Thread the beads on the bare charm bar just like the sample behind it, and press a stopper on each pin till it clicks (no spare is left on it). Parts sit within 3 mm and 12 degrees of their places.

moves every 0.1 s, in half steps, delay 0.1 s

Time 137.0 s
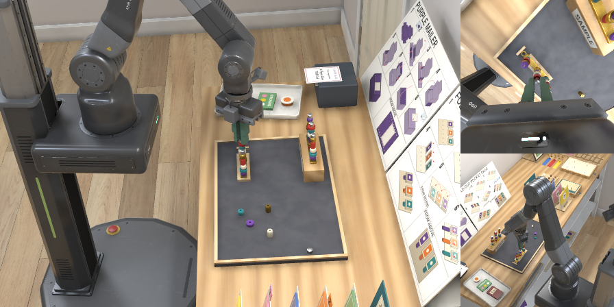C539 R492785608500600500581500441019e454646632

hold
R498494501
R499474498500498500500
R504456491500494500500
R514462467500490500500
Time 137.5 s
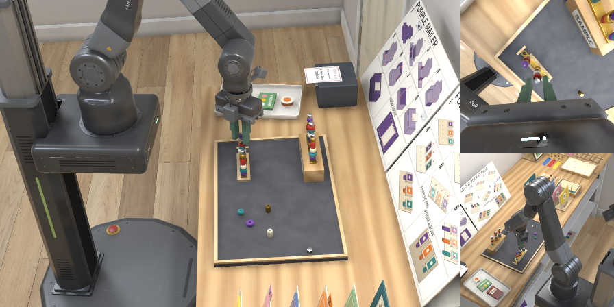C539 R492783608500600500581500442021e452645633

R527480441500486500500
R536504420500482500500
R542520410500480500500
R544528405498480501500
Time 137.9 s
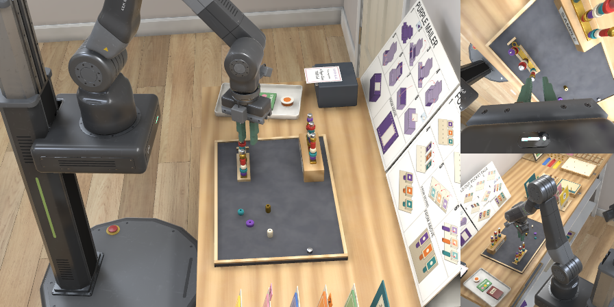C539 R498778596500600501587500451021e452646627

R544530405498478499500
R542530405499478498500
R542528405500480500500
R543528407498480501500
